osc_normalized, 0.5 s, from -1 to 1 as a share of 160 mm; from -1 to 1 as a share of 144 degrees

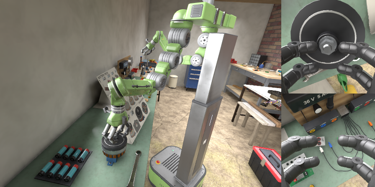R 665 -80 399, 61 11 -78, 19 -98 1, 27, tips 18 -21 131, 18 21 130, -18 21 131, -18 -22 131. L -14 731 112, 0 0 -100, 15 -99 0, 28, tips 19 22 130, 18 -22 131, -18 -22 130, -18 22 131. Base. Camera -476 1058 564, 66 -66 -36, -68 -73 8

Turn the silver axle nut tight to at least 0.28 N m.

[0.000, 0.000, 0.000, 0.000, 0.000, 0.000, 0.58, 0.000, 0.000, 0.000, 0.000, 0.000, 0.000, 0.000, 0.000, 0.000, 0.000, 0.000, 0.000, 0.003, -0.021, -0.003, -0.003, 0.001, 0.068, 0.55, 0.000, 0.000, 0.000, 0.000, 0.000, 0.000, 0.000, 0.000, 0.000, 0.000, 0.000, 0.000, 0.000, 0.000, 0.000]
